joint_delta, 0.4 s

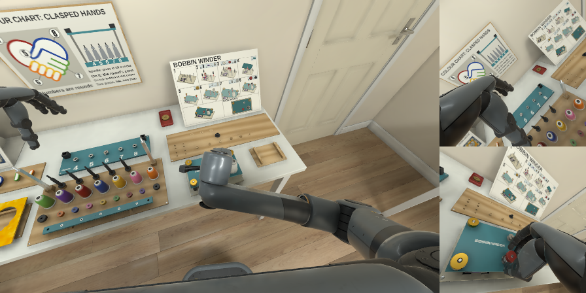R joints 26 29 -64 119 -2 -99 85, 457 -27 85, 0 0 -100, 97 -24 0, 28, tips 17 25 123, 26 69 125, 6 69 125, -13 40 66. L joints 3 58 22 130 59 -96 24, 480 401 324, 0 1 -100, -100 -1 0, 96, tips 17 13 122, 29 -106 123, 6 -107 125, -18 -107 121. Torso joints 703. Base. Head -5 52. Camera 125 -5 645, 61 -5 -79, -9 -100 0

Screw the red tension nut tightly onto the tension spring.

R520670504575654794214501t500500500i500500500m500499500r500500501 L499500499500499501500500 B500500500 E499500
